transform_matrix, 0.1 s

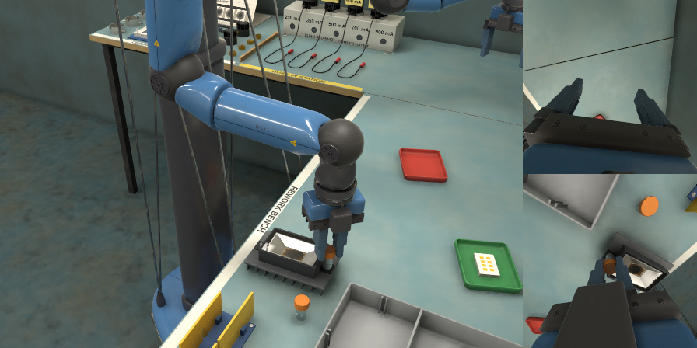R 356 -207 70, 0 0 -100, -68 -73 0, 23. L 457 548 204, 4 2 -100, 96 -28 4, 94. Base. Camera 634 -848 712, -45 69 -57, 83 55 0
right matrix: 0.733 -0.680 0.001 0.356 -0.680 -0.733 0.000 -0.207 0.001 -0.001 -1.000 0.070; gripper: 0.023
left matrix: 0.279 0.959 0.044 0.457 0.960 -0.280 0.024 0.548 0.035 0.036 -0.999 0.204; gripper: 0.094
base: 0.000 0.000 0.000

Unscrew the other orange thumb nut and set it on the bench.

right matrix: 0.954 -0.299 0.001 0.355 -0.299 -0.954 0.001 -0.208 0.001 -0.001 -1.000 0.070; gripper: 0.000
left matrix: 0.279 0.959 0.045 0.457 0.960 -0.280 0.024 0.548 0.035 0.036 -0.999 0.204
